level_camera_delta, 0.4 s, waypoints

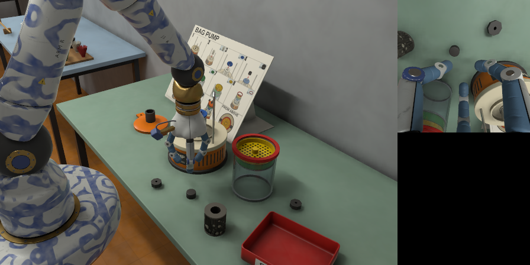R -24 566 765, 0 100 0, -11 0 99, 42, tips 0 -29 147, 25 14 147, -25 15 147. Base. Camera 665, 0 53 85, 100 0 0

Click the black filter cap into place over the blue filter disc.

R506538475500500499501t500500500i501500500m499500500 B500500500
